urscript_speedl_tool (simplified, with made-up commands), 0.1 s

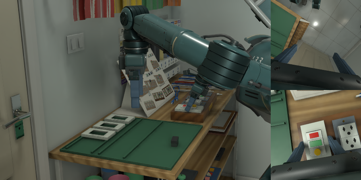R 235 518 1643, -38 91 14, 35 0 94, 71. L -2 273 963, 0 100 0, -9 0 -100, 110. Base. Camera 1396, -1 26 97, 100 3 0

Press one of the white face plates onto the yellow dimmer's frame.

right: speedl(in_tool([0.000, 0.000, 0.000, 0.00, 0.00, 0.00]), a=5)
right: rq_move(60)
left: speedl(in_tool([0.000, 0.000, 0.000, 0.00, 0.00, 0.00]), a=5)
left: rq_move(0)
set_base([0.000, 0.000, 0.00])
